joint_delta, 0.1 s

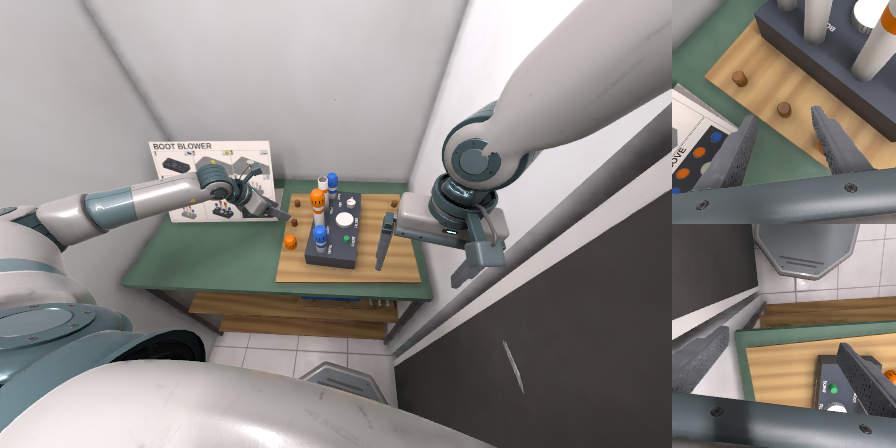R joints 158 -3 -146 140 154 -22 57, 353 -74 328, 0 0 -100, 0 100 0, 128. L joints 41 69 -57 118 -120 53 17, 585 343 127, 48 -29 -83, -52 -85 -1, 65. Torso joints 787. Camera 127 23 706, 61 16 -78, 26 -97 0

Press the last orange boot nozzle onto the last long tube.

R500499500500500500500500 L445522487560454462507500
